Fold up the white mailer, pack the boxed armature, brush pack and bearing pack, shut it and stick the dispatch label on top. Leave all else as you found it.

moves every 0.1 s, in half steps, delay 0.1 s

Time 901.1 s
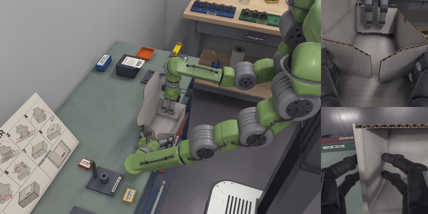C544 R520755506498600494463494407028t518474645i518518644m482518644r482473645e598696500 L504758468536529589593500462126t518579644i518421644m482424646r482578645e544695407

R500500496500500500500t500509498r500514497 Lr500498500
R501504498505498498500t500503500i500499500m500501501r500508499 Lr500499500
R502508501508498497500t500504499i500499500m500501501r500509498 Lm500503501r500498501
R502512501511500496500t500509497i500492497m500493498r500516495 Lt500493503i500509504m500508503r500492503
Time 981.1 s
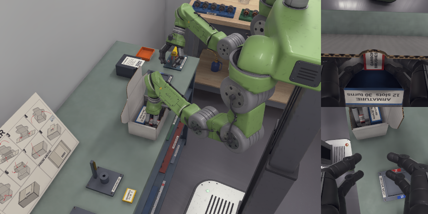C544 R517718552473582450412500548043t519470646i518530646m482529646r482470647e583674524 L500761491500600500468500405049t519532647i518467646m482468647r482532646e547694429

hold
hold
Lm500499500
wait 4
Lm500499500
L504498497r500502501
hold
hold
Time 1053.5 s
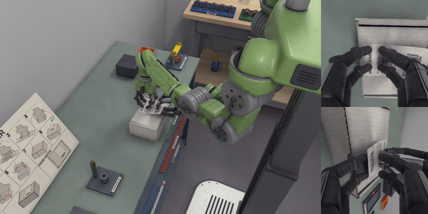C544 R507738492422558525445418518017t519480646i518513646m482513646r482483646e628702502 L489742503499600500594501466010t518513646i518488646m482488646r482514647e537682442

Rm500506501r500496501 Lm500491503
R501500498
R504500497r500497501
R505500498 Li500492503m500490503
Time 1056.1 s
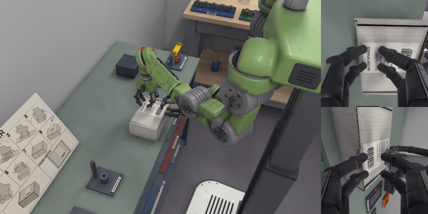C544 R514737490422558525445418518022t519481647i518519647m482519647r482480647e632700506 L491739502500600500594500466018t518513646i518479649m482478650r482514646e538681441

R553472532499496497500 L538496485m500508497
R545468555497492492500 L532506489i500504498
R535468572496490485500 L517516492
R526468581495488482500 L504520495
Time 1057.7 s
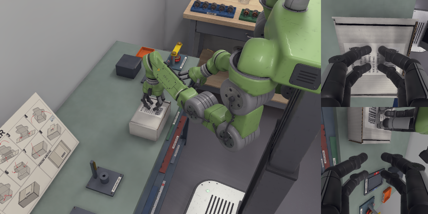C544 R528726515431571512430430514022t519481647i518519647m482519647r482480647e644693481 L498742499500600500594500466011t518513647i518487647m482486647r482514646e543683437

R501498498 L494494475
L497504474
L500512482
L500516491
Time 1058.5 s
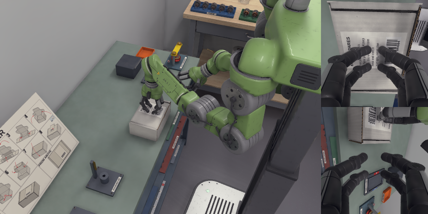C544 R529726515431571512430430514022t519481647i518519647m482519647r482480647e643693482 L497742494500600500594500466011t518513647i518487646m482487646r482514646e544684433

L525484490
L534490485
L536502484
L527512489
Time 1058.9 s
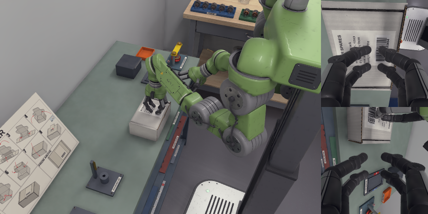C544 R528726515431571512430430514022t519481647i518519647m482519647r482480647e643693481 L502741492500600500594500466011t518513647i518486646m482486647r482514646e547684431

L513518495
L503518499
L500516500
L503508499
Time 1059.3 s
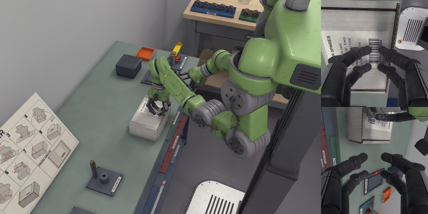C544 R529726515431571512430430514022t519481647i518519647m482519647r482480647e643693482 L504743491499600500594501466010t518514647i518487646m482487646r482514646e549685429

L503498499
L505490504
L507486514
L508490521
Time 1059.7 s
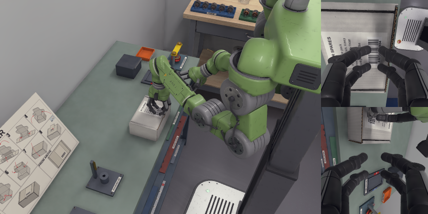C544 R528726515431571512430430514022t519481647i518519647m482519647r482480647e643693482 L505742492500600500594500466011t518513647i518486646m482486647r482514646e549684429

L509502522
L508512515
L504514506
L502514501
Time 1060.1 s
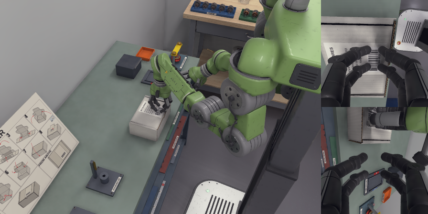C544 R528726515431571512430430514022t519481647i518519647m482519647r482480647e643693482 L506743497500600500594500466011t518513647i518487646m482487646r482514646e548684432

L501514498
L504508497
L504496497i500499501
L500482496
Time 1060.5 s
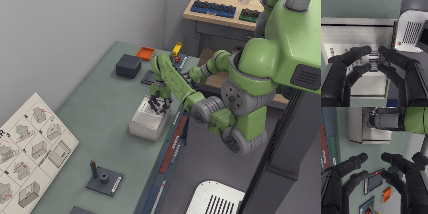C544 R529726515431571512430430514022t519481647i518519647m482519647r482480647e643693482 L506743497500600500594500466011t518513647i518487646m482487646r482514646e548684432

L496470494
L498474495
hold
hold
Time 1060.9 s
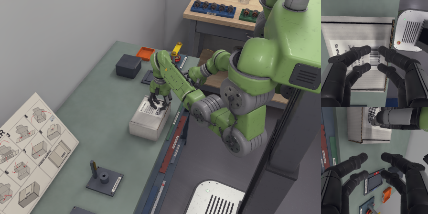C544 R528726515431571512430430514022t519481647i518519647m482519647r482480647e643693482 L506738496500600500594500466011t518513647i518486647m482486647r482514646e548682432

hold
R500498500t500499500m500501500 L499496497
R494492499t500494500i500506500m500506500r500494500 L493484492503500499500t500506500i500495500m500495500r500505501
R487486500t500488500i500511500m500512500r500489500e482512509 L487470485508500497500t500507500i500494500m500494500r500506501
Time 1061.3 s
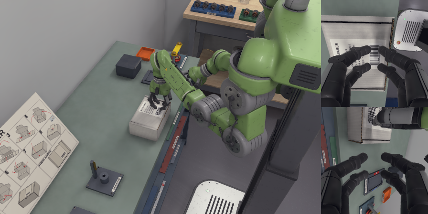C544 R528726515431571512430430514023t519480647i518520647m482519647r482480647e643693481 L505737496500600500594500466012t518514647i518486647m482486647r482514646e548682432

R480480500t500484500i500516500m500516500r500484500e473520514 L483460479508500497500r500505500
R476476500t500486500i500515500m500515500r500485500e468526516 L480458473509500495500t500500499i500499500m500499500r500501500
R472472502 L472458465513500495500t500504500i500495500m500495500r500505500
R470470503r500495500 L469458459519500493500t500510500i500490500m500490500r500511500
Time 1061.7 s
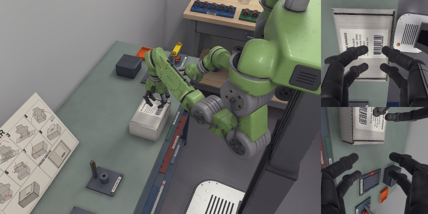C544 R522721516431571512430430514059t519462647i518537647m482537647r482463647e636698485 L500728490503600509594500466024t518520647i518480647m482480647r482519647e547679426

R468468502 L465458452521500492500t500515500i500484500m500485500r500516500
R468468502 L461460446521500492500t500515500i500484500m500484500r500516500
R468466502 L460464444520500492500
R470468503 L461472442520500492500
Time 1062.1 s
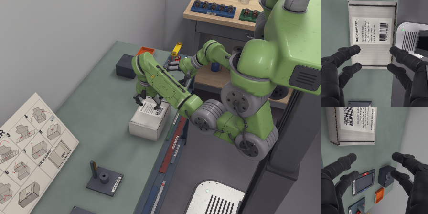C544 R516715516431571512430430514061t519461647i518539647m482539647r482461647e629698488 L493720481508597523594501466055t518536647i518465647m482465647r482535647e547678421

R472472502 L464478445519500493500
R477476502 L467482449516500494500
R479478501 L470488455513500495500
R484482501 L476492462511500496500
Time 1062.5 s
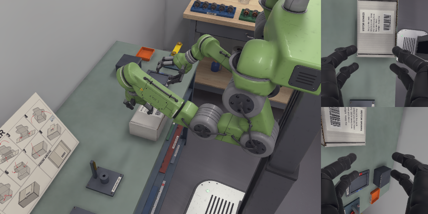C544 R509709517431571512430430514061t519461647i518539647m482539647r482461647e619698491 L484715469513592538594501466061t518538647i518461647m482461647r482539647e544678415

R491488500 L489496477506500496500
L498498490
hold
hold
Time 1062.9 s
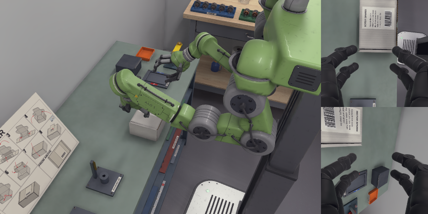C544 R508707517431571512430430514061t519461647i518539647m482539647r482461647e617698492 L483715466515590540594500466061t518538647i518461647m482461647r482539647e543678414

hold
hold
hold
hold
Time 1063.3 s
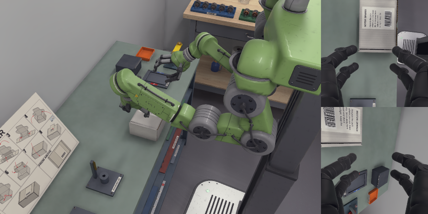C544 R508707517431571512430430514061t519461647i518539647m482539647r482461647e617698492 L483715466515590540594500466061t518538647i518461647m482461647r482539647e543678414

hold
hold
hold
hold
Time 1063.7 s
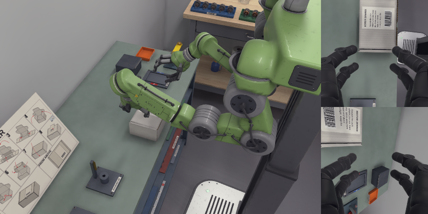C544 R508707517431571512430430514061t519461647i518539647m482539647r482461647e617698492 L483715466515590540594500466061t518538647i518461647m482461647r482539647e543678414

done
